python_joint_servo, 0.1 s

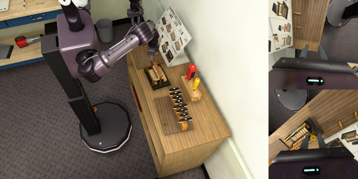R joints 111 -10 -131 79 -49 28 -149, 492 62 155, 0 0 -100, 50 87 0, 30. L joints 130 61 -130 109 -81 16 -134, 447 334 260, 0 0 -100, -100 -6 0, 33. Torso joints 842. Base. Camera 149 -869 1229, 11 54 -83, 96 -26 -4
right.servo_j([1.941, -0.172, -2.288, 1.371, -0.855, 0.493, -2.598])
right.gripper.move(0.030)
left.servo_j([2.270, 1.072, -2.273, 1.898, -1.405, 0.272, -2.345])
left.gripper.move(0.033)
torso.move(0.842)
base.move(0.000, 0.000, 0.000)

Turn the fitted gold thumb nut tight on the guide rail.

right.servo_j([1.940, -0.176, -2.289, 1.366, -0.856, 0.497, -2.600])
right.gripper.move(0.010)
left.servo_j([2.271, 1.073, -2.273, 1.898, -1.406, 0.271, -2.345])
